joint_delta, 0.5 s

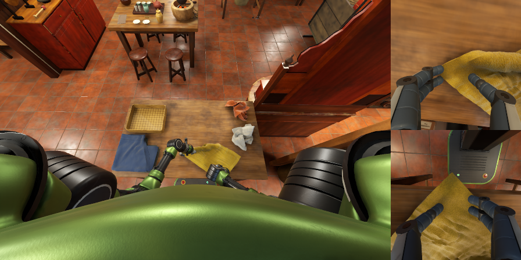R joints -52 -29 94 -26 -95 -40, 179 -169 825, 0 2 -100, -13 99 2, 46, tips 0 -32 146, 12 31 147, -12 31 146. L joints -21 -12 83 41 -61 96, 335 58 825, 0 2 -100, 4 -100 -2, 46, tips 0 32 146, 12 -31 147, -12 -31 147. Torso joints 830. Base. Head 0 66. Camera 91 -1 1813, 41 0 -91, 0 -100 0

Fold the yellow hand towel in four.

R502503488499508502501t500500500i500500500m500500500 L499504486504507493499t500500500i500500500m500500500 B500500500 E501500
